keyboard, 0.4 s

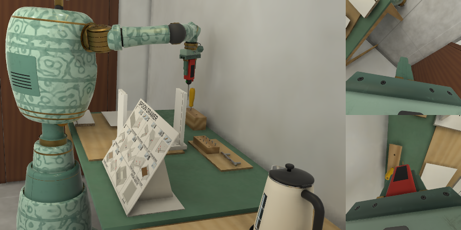R 108 345 1968, 2 100 2, -71 3 -70, 42. L -572 441 2273, 9 100 1, -84 6 54, 0. Base. Camera 644, 2 28 96, 100 -7 0

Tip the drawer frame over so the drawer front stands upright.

R> x10 B -44 -38 -7.9
